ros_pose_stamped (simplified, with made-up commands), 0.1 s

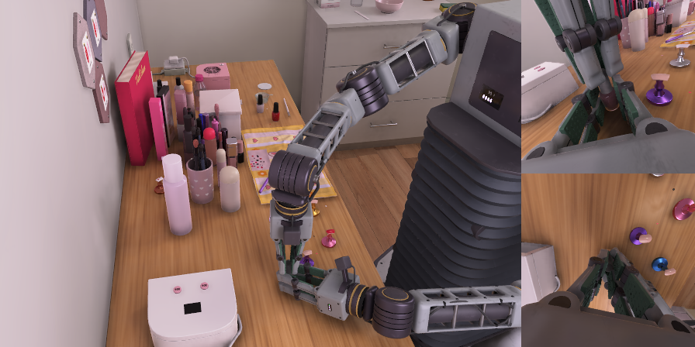R 680 78 793, 0 1 -100, -94 35 0, 12. L 676 85 745, 56 -80 -22, -82 -57 0, 25. Camera 970 671 1520, -28 -75 -60, -94 35 1
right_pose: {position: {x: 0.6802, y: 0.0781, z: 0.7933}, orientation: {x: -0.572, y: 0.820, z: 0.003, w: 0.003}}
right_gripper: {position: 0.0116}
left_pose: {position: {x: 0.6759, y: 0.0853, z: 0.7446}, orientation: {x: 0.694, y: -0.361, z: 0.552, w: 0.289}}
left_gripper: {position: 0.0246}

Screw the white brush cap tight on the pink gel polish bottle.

right_pose: {position: {x: 0.6803, y: 0.0777, z: 0.7956}, orientation: {x: -0.614, y: 0.789, z: 0.003, w: 0.002}}
right_gripper: {position: 0.0224}
left_pose: {position: {x: 0.6750, y: 0.0855, z: 0.7428}, orientation: {x: 0.694, y: -0.363, z: 0.552, w: 0.287}}
left_gripper: {position: 0.0189}
